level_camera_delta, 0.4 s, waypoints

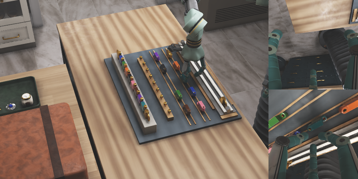R 219 1180 1391, 0 100 -1, 68 1 73, 27, tips 0 -22 147, 19 11 146, -19 11 147. L 462 961 957, 0 100 0, -64 0 77, 142, tips 0 82 147, 71 -41 147, -71 -41 147. Base. Camera 2136, -1 67 74, 100 2 0

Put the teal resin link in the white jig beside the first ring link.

R484505519501500501501t500500500i500500500m499501500 L500500500500500500500 B500500500
